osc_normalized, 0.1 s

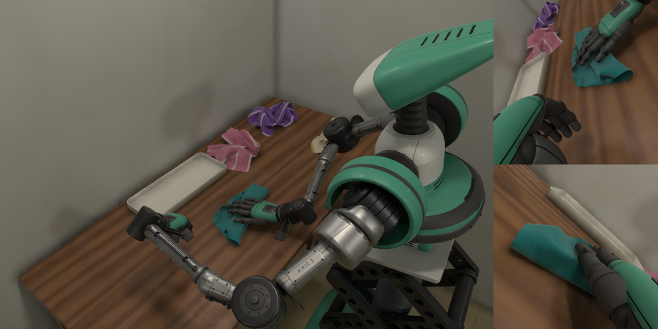R 423 111 755, 34 1 -94, 94 6 34, 29, tips 55 104 74, 27 144 97, 4 153 102, -18 143 99, -40 123 84. L 504 352 867, 2 -1 -100, -26 97 -1, 51, tips 14 -14 124, 21 -79 125, 4 -80 126, -13 -80 122, -28 -82 109. Base. Camera -70 814 1708, 46 -63 -62, -83 -56 -4

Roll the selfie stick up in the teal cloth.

[0.018, 0.005, -0.002, 0.000, 0.000, 0.000, 0.39, 0.000, 0.000, 0.000, 0.000, 0.000, 0.000, 0.000, 0.000, 0.000, 0.000, 0.000, 0.000, 0.000, 0.000, 0.000, 0.000, 0.000, 0.000, 0.000, 0.000, 0.000, -0.06, 0.000, 0.000, 0.000, 0.000, 0.000, 0.000, 0.000, 0.000, 0.000, 0.000, 0.000, 0.000, 0.000, 0.000, 0.000, 0.000, 0.000, 0.000]
